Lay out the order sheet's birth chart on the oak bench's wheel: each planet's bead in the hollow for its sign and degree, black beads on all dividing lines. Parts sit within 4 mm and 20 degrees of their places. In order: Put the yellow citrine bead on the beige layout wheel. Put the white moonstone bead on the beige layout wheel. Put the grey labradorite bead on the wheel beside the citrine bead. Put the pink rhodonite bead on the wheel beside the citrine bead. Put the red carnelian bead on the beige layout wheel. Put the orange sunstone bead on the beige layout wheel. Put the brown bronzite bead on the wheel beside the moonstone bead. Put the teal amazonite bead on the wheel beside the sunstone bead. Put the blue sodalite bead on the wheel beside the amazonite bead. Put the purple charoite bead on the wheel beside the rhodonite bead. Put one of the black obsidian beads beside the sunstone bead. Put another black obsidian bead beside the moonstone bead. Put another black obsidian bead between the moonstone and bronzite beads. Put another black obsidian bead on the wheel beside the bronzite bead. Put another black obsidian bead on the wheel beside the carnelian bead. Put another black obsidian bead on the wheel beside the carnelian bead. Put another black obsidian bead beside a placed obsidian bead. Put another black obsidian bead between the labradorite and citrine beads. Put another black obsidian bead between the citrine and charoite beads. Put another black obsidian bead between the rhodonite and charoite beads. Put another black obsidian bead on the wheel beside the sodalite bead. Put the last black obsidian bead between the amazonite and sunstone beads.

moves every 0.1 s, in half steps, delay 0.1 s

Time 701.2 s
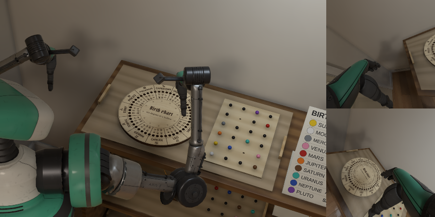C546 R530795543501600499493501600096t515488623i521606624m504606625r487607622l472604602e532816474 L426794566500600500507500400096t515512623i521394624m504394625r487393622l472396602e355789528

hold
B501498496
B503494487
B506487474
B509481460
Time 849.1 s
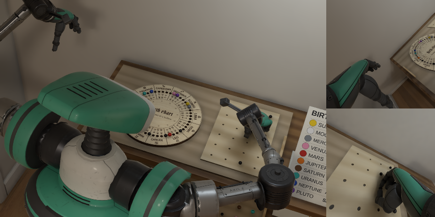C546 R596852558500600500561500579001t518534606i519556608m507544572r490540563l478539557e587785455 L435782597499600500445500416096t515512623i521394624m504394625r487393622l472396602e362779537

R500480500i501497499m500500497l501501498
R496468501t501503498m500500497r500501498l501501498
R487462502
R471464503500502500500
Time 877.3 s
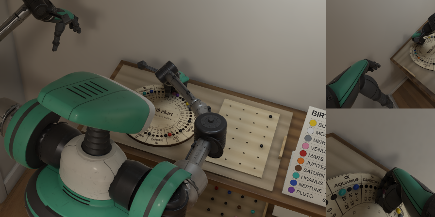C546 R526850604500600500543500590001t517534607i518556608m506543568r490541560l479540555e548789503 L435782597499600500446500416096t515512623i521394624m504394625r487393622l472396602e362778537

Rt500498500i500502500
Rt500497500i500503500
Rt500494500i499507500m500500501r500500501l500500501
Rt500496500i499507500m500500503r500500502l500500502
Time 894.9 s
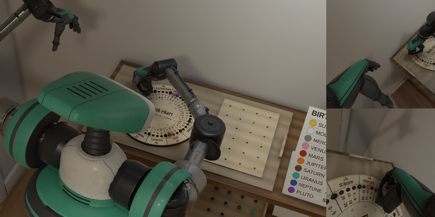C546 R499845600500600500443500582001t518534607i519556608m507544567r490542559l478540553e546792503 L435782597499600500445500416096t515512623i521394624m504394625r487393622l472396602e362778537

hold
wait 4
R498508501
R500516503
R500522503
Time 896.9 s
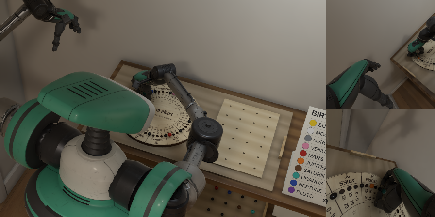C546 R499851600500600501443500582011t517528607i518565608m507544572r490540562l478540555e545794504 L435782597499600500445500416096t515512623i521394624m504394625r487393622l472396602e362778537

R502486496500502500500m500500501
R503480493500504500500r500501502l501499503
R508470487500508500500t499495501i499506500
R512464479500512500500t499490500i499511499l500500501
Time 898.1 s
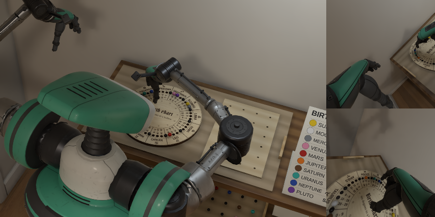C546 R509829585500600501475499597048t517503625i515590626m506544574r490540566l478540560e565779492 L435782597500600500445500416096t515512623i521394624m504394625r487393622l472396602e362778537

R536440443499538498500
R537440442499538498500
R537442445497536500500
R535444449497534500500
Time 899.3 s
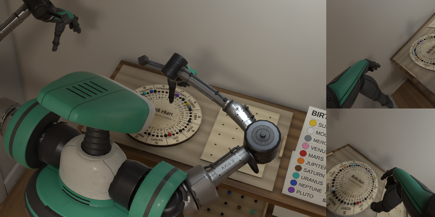C546 R526801559500600501535499594049t515502624i515591625m506544574r490540566l478540560e577762473 L435782597499600500445500416096t515512623i521394624m504394625r487393622l472396602e362778537

hold
R500500500500500500500
hold
hold
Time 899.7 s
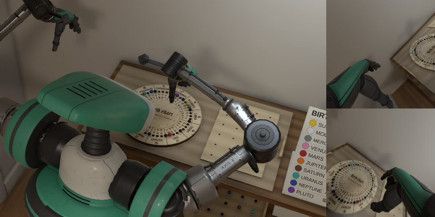C546 R527801558500600500536500593049t515502624i515591625m506544574r490540566l478540560e577761473 L435782597499600500445500416096t515512623i521394624m504394625r487393622l472396602e362778537

hold
hold
hold
hold
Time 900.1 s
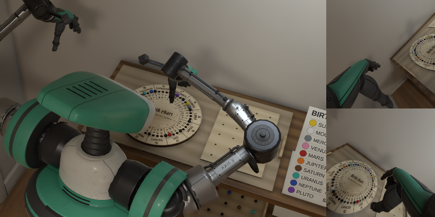C546 R527801558500600500536500593049t515502624i515591625m506544574r490540566l478540560e577761473 L435782597499600500446500416096t515512623i521394624m504394625r487393622l472396602e362778537

hold
hold
hold
hold
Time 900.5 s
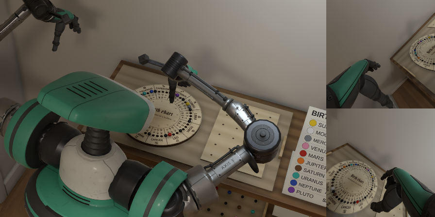C546 R527801558500600500536500593049t515502624i515591625m506544574r490540566l478540560e577761473 L435782597499600500446500416096t515512623i521394624m504394625r487393622l472396602e362778537

done
